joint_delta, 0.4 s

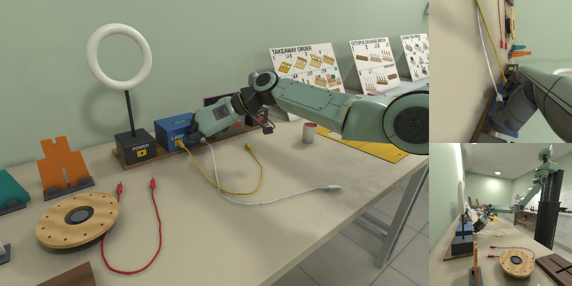R joints -1 34 58 47 -56 -120, 834 135 40, 73 2 -69, -1 100 2, 4, tips 23 39 128, 24 70 130, 8 54 76, -13 52 68. Torso joints 650. Camera 228 492 378, 74 -50 -45, -57 -82 -1

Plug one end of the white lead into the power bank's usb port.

R500529445512517477496t501517493i503484491m500500500r500499500
